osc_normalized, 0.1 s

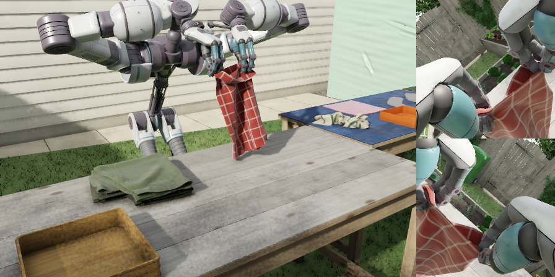R 649 -89 1167, 21 0 -98, 95 22 20, 0, tips 23 58 152, 30 75 154, 6 59 152. L 650 51 1168, 20 -1 -98, -96 22 -20, 0, tips 23 -50 151, 29 -70 154, 6 -70 153. Base. Camera 1802 -798 1383, -81 48 -33, 52 86 -2

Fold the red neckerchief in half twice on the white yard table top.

[0.000, 0.000, 0.000, 0.000, 0.000, 0.000, 1.00, 0.000, 0.000, 0.000, 0.000, 0.000, 0.000, 0.000, 0.000, 0.000, 0.000, 0.000, 0.000, 0.000, 0.000, 0.000, 1.00, 0.000, 0.000, 0.000, 0.000, 0.000, 0.000, 0.000, 0.000, 0.000, -0.172, 0.000, 0.001]
